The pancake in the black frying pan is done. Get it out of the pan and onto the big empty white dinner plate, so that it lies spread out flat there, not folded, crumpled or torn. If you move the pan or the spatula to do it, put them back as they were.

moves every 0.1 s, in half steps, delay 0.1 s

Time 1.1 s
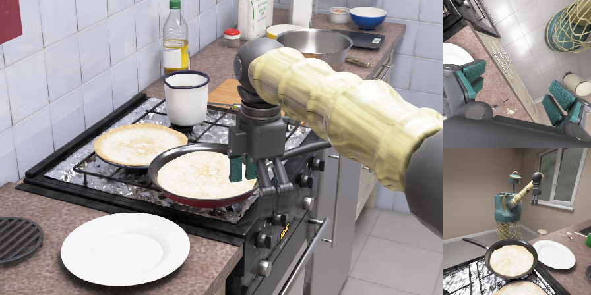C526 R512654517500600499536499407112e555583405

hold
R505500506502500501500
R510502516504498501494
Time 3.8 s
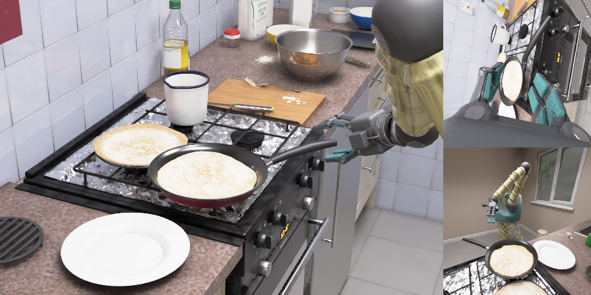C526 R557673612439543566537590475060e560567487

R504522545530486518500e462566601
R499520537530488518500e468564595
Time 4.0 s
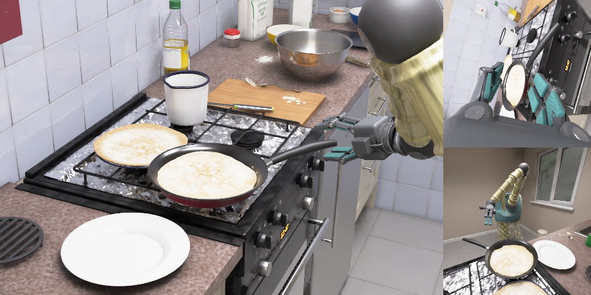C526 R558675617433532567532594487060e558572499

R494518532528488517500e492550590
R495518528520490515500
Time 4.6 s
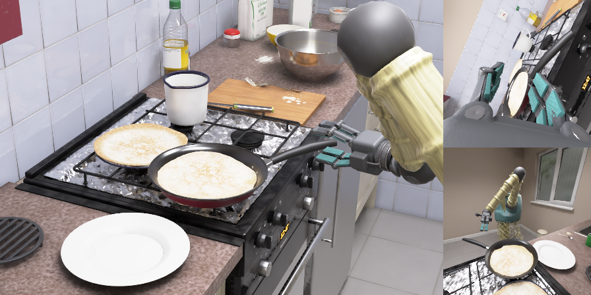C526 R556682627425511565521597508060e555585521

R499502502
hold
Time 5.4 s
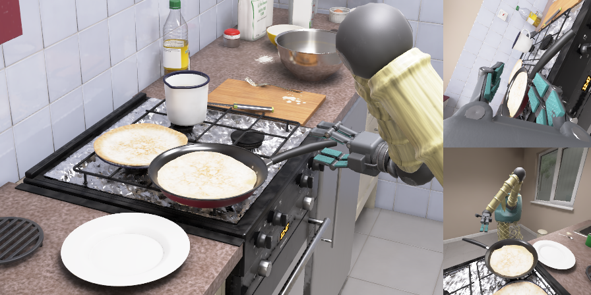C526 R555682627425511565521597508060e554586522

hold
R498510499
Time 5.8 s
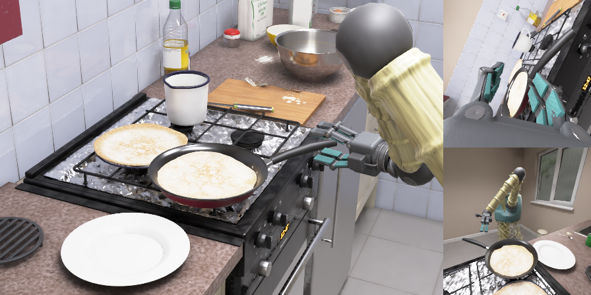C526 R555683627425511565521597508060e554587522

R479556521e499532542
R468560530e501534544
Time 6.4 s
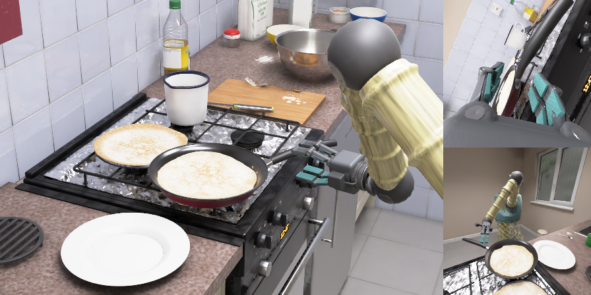C526 R545699636425511565521597508060e553597534

R452510537500500500493e495520515
R461504530e496516511
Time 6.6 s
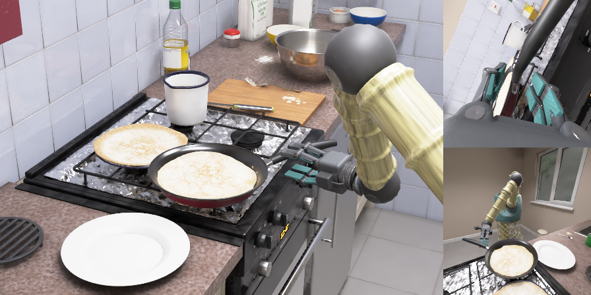C526 R540702641425511565521597508052e553599536

R472502523500502500497e496514511
R481496513
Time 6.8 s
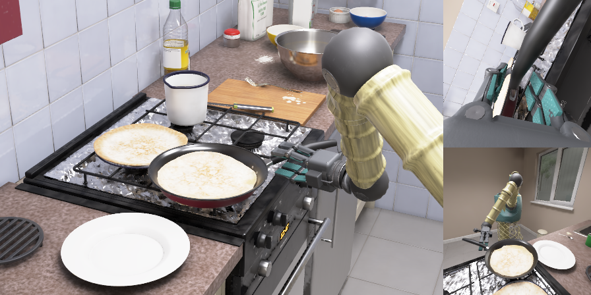C526 R535703645425511565521597507048e552601537

R491494503
R497492497
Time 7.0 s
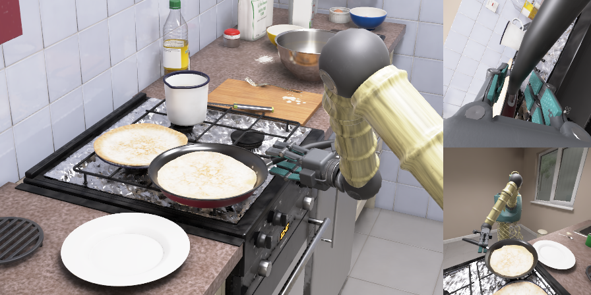C526 R532704648425511566521597507044e552601537

hold
hold
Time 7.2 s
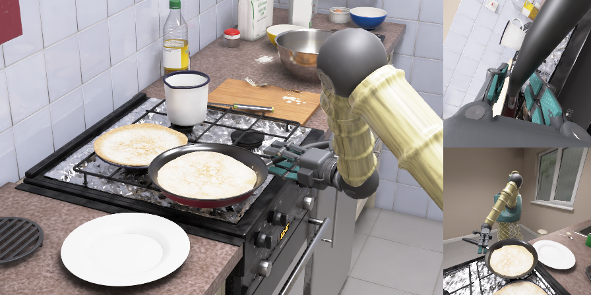C526 R531704649425512566521597507044e552600536

R502494492500500500460
R502496494500500500460
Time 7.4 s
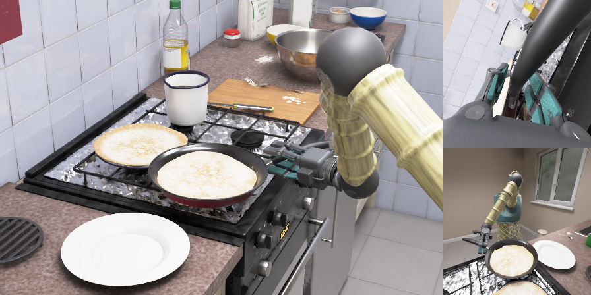C526 R532703648426511566521597507044e552599535

R502498494502500501460
R503500497502500501474
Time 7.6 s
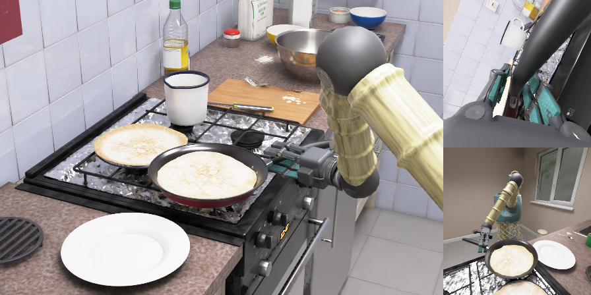C526 R532703648426512566521597507026e552599535

hold
hold
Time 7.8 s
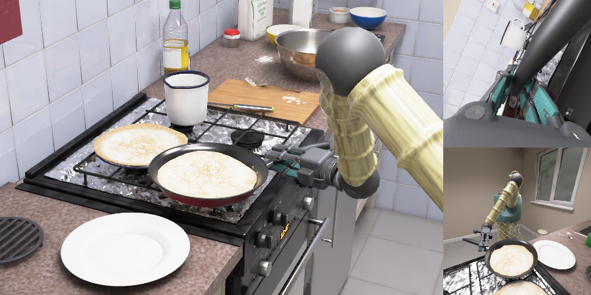C526 R532703648426512566522597508022e551599535

hold
hold
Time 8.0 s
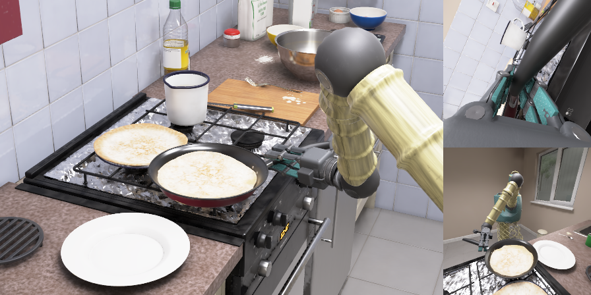C526 R532703648426512566523597508022e551599535

R503500499
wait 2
R503496499
R503490499
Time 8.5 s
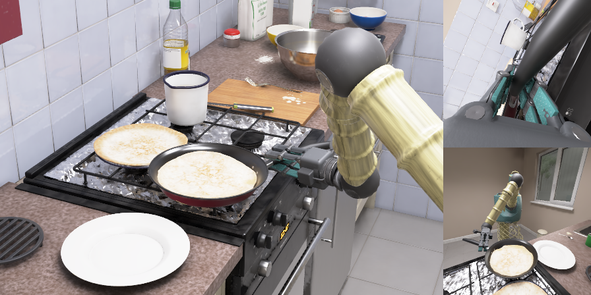C526 R532703648426512566522597508022e551600535

R501478498
R499466496498500506500
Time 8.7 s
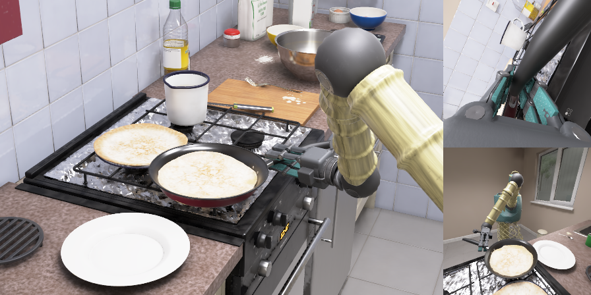C526 R532703648426512566523597508022e551600534

R496454486
R492446472497500510500e511490499
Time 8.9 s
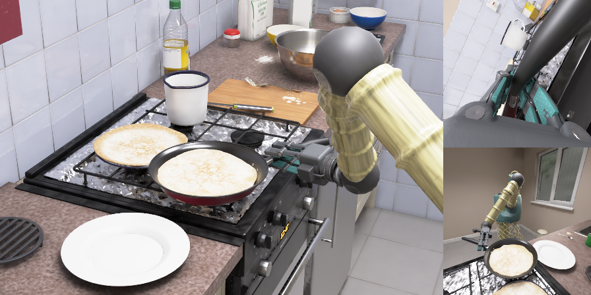C526 R532700649426513566524597508022e550598532

R483444455e509486492
R475448440e502490488
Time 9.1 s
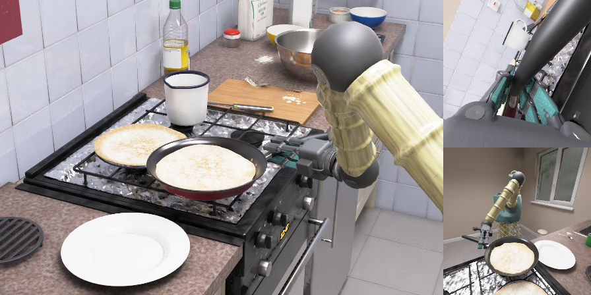C526 R530696647426513566524597507022e550594527

R465456424499502508500e493496487
R460466414499502508500e490502491
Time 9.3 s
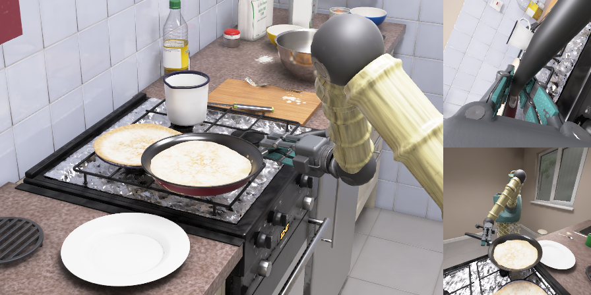C526 R527693643426513566524597507022e550589520

R459474409499502508500e487510496
R459480411500502506500e484516499
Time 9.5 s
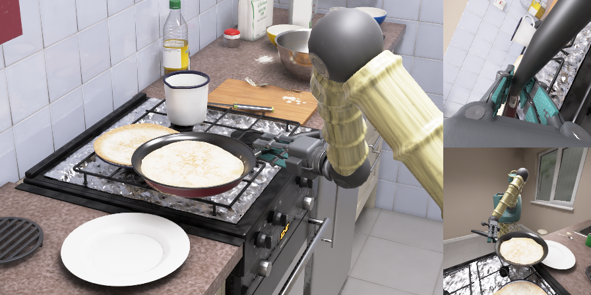C526 R523690634427513568523597507022e549584511

R457482417499504502500e477518493
R453484422499504497500e473518485
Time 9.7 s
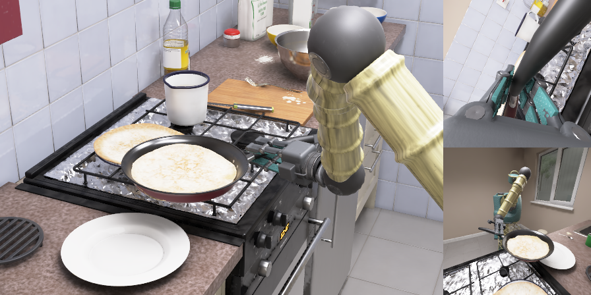C526 R519688625428512569523597508022e547582503

R450478427500502494500e471516472
R450474432501502490500e470516457
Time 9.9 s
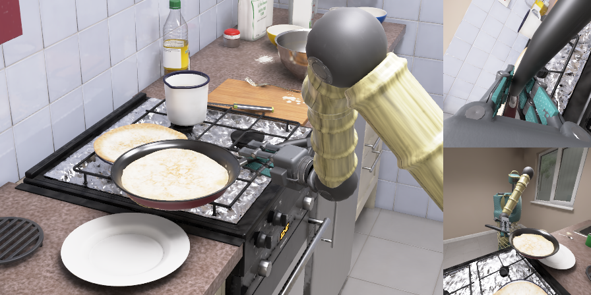C526 R514686616431514571527596508022e544580493

R449470437502502486500e471516445
R445472441504502482500e474514437
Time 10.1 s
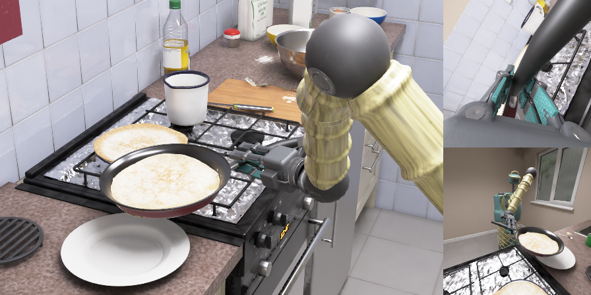C526 R509683608433517572533594509022e541580481

R440476445504502482500e478514432
R438480451504502482500e484514426
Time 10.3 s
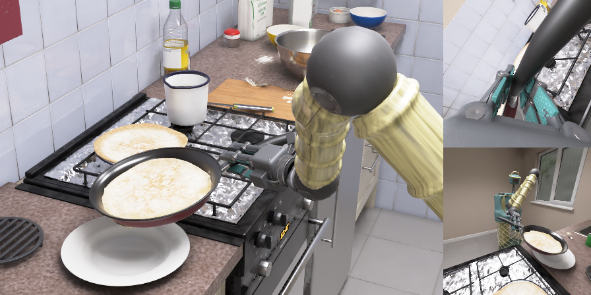C526 R504678599435521573542590511022e539581469

R439490460502500482500e492512426
R445492462502500486500e495510429
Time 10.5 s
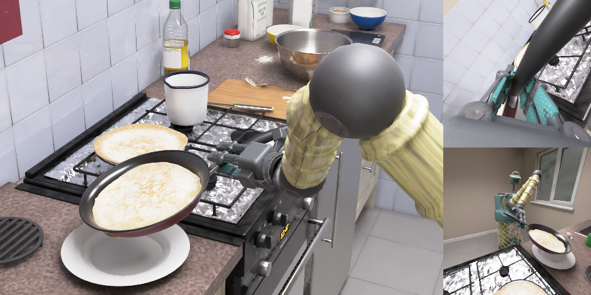C526 R497675593439526575551585513022e536583459

R458482455503498490500e498510441
R470480455502498494500e500508454
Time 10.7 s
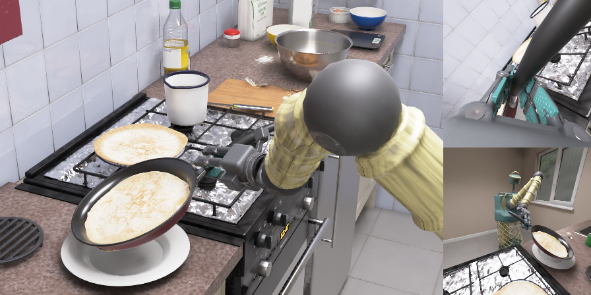C526 R491676590442530575559580513022e535585450

R484488465503498499500e499506477
R490494480501500503500e496506492
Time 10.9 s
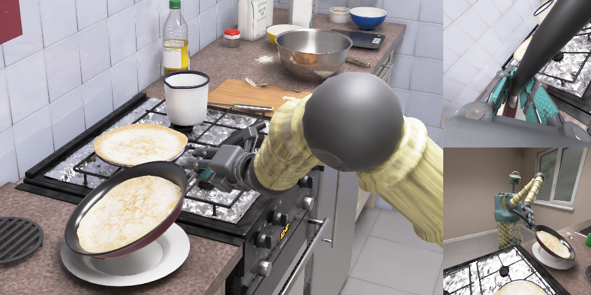C526 R487675586443533575563576514022e535586444

R487492496500500500500e502498494
R484482503499500496500e509492492
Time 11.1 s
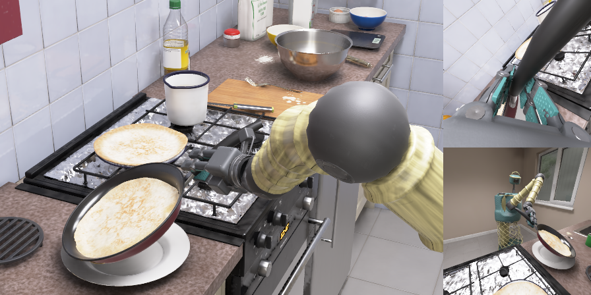C526 R486674582443532576564575516022e535587442

R485472495501498496500e512490489
R492470487503500499500e511490491
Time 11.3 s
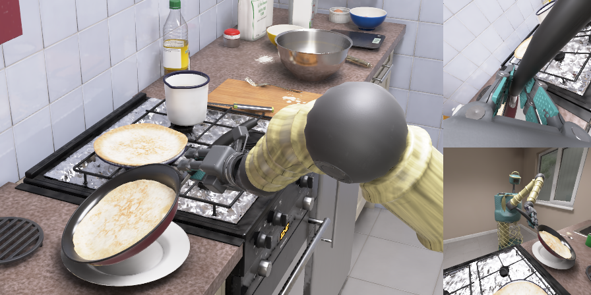C526 R483674584445535576567572516022e535586441

R497478489e506494495
Re503496503
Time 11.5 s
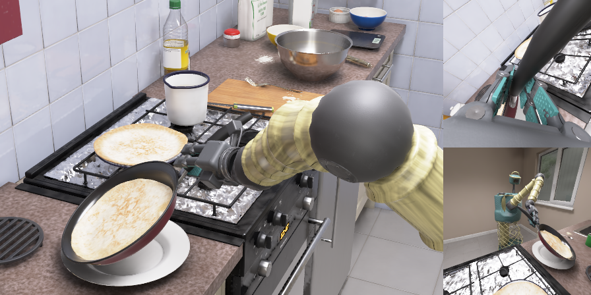C526 R482671583446536576570570516022e536586439

hold
hold
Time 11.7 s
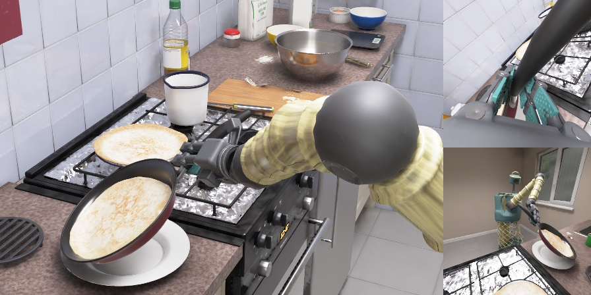C526 R482670582446536576570570517022e537585439

hold
hold
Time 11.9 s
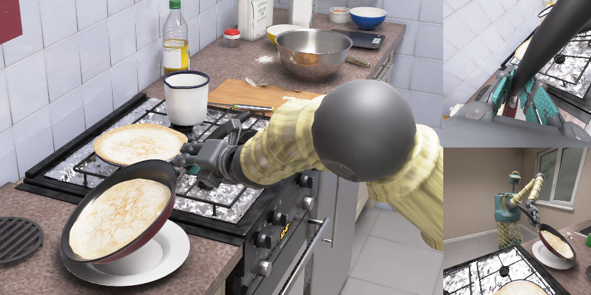C526 R482671583446536576570570516022e536585439

hold
R501492496
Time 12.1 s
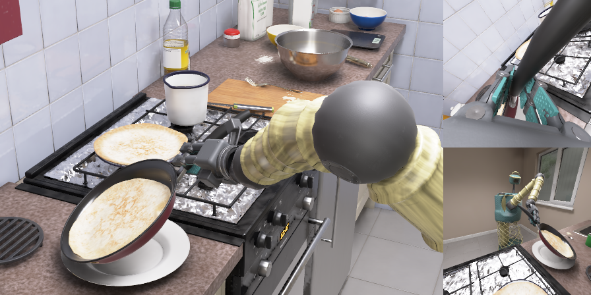C526 R482670582446536576570570517022e536585439

hold
R502490492
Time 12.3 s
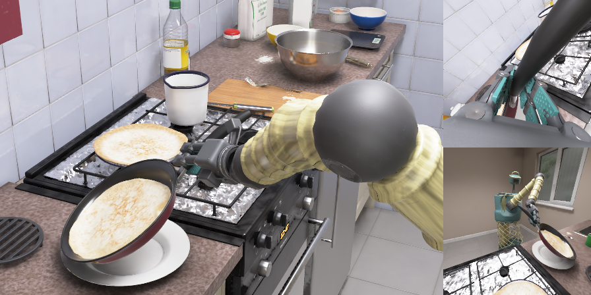C526 R482670583446536576570570517022e537585439

hold
hold
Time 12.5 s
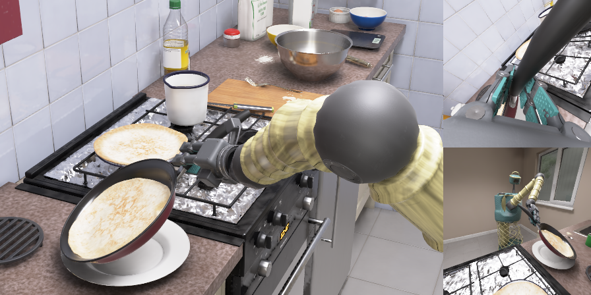C526 R482670582446536576570570517022e537585438

R485472495504500489500
R477448493506500475500
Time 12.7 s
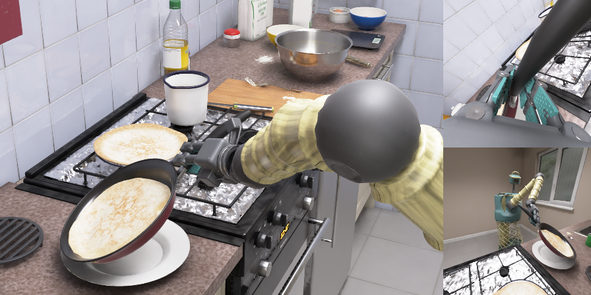C526 R482670582446536576570570517022e537585438

R513444498505500478500
R562456509503500490500
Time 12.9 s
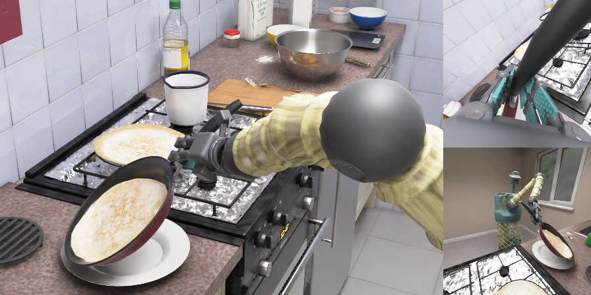C526 R479666582451540577578560518022e540583437

R584466518504500493500
R584470518504500493500
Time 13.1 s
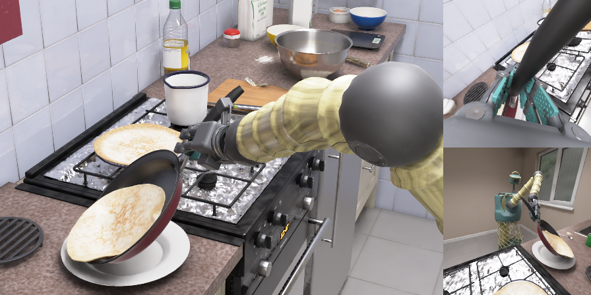C526 R485661582454543578582554519022e545578438

R584472518504500493500
R590474520501502496500e543464516
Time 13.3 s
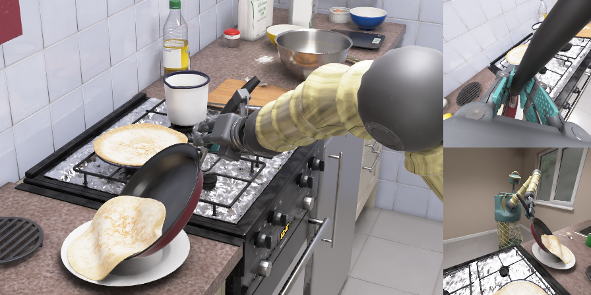C526 R493659585455544578584550520022e549574439

R596476522501502498500e546462519
R600476523e548464521
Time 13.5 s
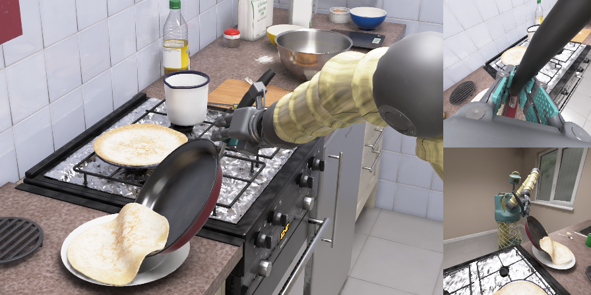C526 R503656587457545578586546521022e554570440

R602482522e548466526
R604486523499502508500e549466530
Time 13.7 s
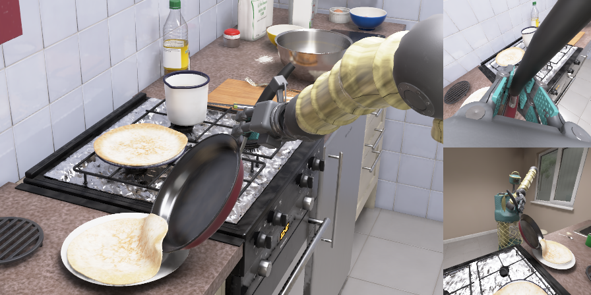C526 R513654589458545579587545521022e559566443

R598490523498502512500e547468536
R582492518498500514500e545472537
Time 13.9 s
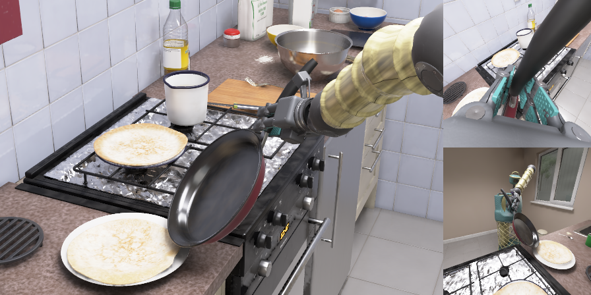C526 R524653592457545579586546521022e565562446

R548494509e529482522
R518496502e508494507
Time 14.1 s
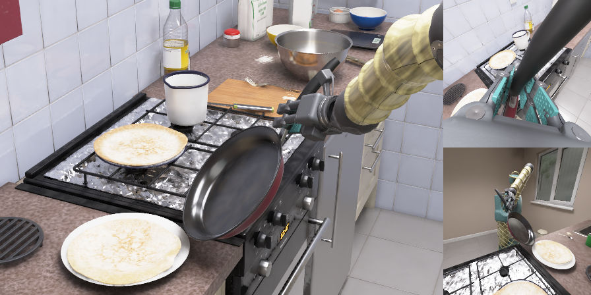C526 R533653594455544578584550521022e570559450

Re500500500
R497496497e504500501
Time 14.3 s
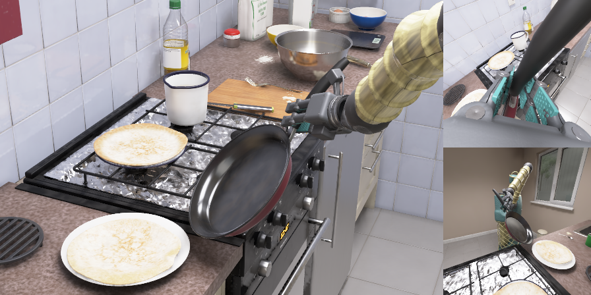C526 R536653595455543578584551520022e571558451

Re506498502
Re506496502
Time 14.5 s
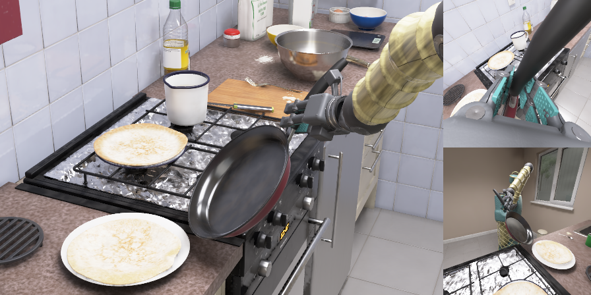C526 R535653595455543578584550520022e570559451

R501496498e507496504
R503500505498500508500e508496515
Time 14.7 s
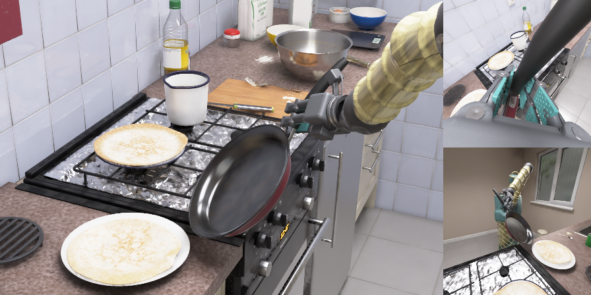C526 R535653595455543578584550520022e570558451

R507504517498500514500e508494534
R512512535495500522500e512490567
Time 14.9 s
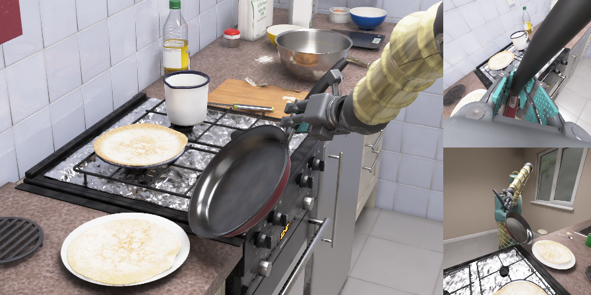C526 R535653595455543578583551520022e571558452

R513524552493498527500e498500592
R508532568492496533500e468520601
